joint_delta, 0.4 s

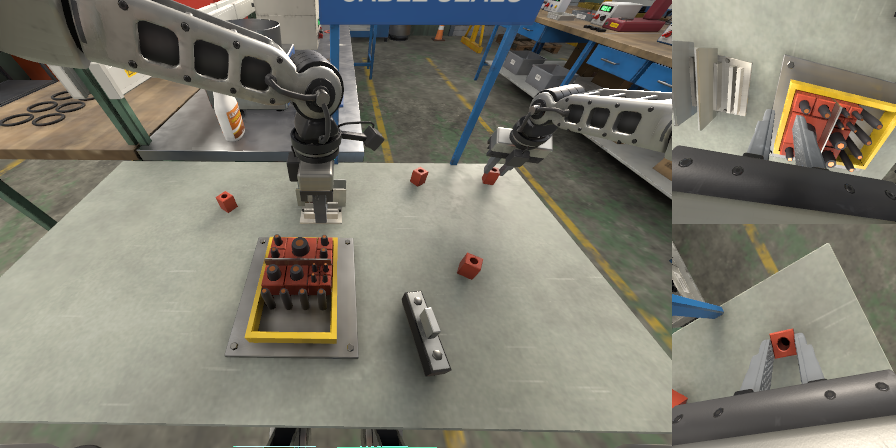R joints 94 41 -117 48 -79 54 24, 642 -424 45, 36 -10 -93, -28 -96 0, 26. L joints 115 14 -118 96 -66 68 -19, 424 27 110, 0 0 -100, -100 1 0, 23. Torso joints 409. Base. Head 0 49. Camera 118 0 420, 66 0 -75, 0 -100 0

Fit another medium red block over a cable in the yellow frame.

R500500500500500500500493 L428440503230521563317500 B500500500
